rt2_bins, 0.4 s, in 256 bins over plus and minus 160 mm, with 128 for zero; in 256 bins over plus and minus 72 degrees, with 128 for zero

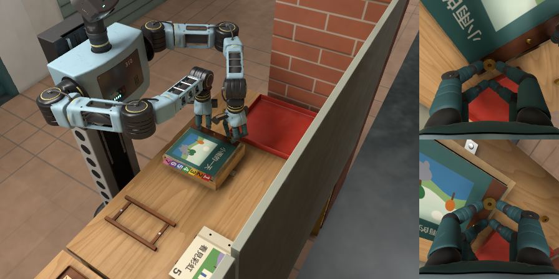R 348 146 94, 0 0 -100, -50 87 0, 17, tips 19 -15 130, 19 18 131, -19 7 129, -19 -9 129. L 480 153 94, 0 0 -100, -86 51 0, 16, tips 18 17 131, 19 -15 131, -19 -7 128, -19 6 128. Base. Camera 954 -671 1048, -41 57 -71, 84 54 -5

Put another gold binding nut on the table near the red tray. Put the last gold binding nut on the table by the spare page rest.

0 116 134 128 129 128 219 251 128 129 128 128 126 128 128 127 127 128 129 128 115 127 128 128 128 219 252 128 129 128 128 127 128 128 127 128 128 129 128 128 128 128
